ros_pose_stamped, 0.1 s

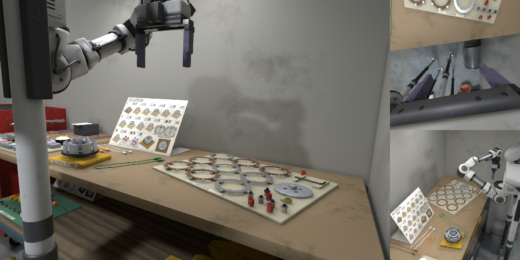R 330 -293 368, 0 0 -100, 0 -100 0, 110. Base. Camera -157 -602 299, 90 41 -14, 42 -91 4
pose: {position: {x: 0.3295, y: -0.2931, z: 0.3680}, orientation: {x: -1.000, y: 0.000, z: 0.001, w: 0.000}}
gripper: {position: 0.1100}
base: {forward: 0.0000, left: 0.0000, turn_left: 0.000}

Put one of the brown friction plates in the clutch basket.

pose: {position: {x: 0.3285, y: -0.2926, z: 0.3686}, orientation: {x: -1.000, y: 0.000, z: 0.000, w: 0.000}}
base: {forward: 0.0185, left: -0.0106, turn_left: -0.005}
